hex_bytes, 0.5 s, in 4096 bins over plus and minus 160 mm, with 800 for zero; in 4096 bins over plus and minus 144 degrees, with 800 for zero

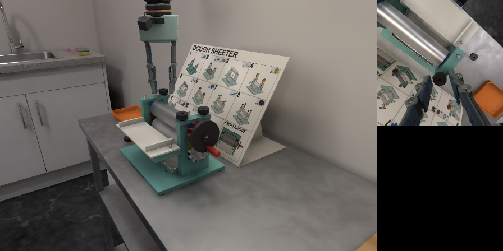R -75 187 714, 0 100 1, -100 0 5, 36. Base. Camera 1171, -1 40 92, 100 2 0

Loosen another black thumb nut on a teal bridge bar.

8008008008037FEB54BCD800800800
